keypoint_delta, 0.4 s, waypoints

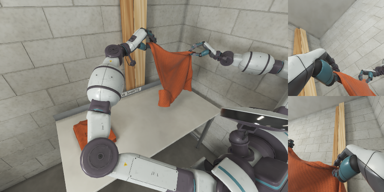R 364 343 987, -90 41 13, -28 -80 53, 0, tips 24 50 151, 30 70 154, 6 68 154. L 52 221 786, 65 38 66, -28 92 -26, 0, tips 25 -49 152, 31 -69 155, 6 -65 153. Base. Camera 1004, 1 61 79, 100 -2 0

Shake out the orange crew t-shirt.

R519433477506498541506495534t500518493i498487495m500493497 L498507487502507492503507492t499479492i498517493m500504497 B500500500
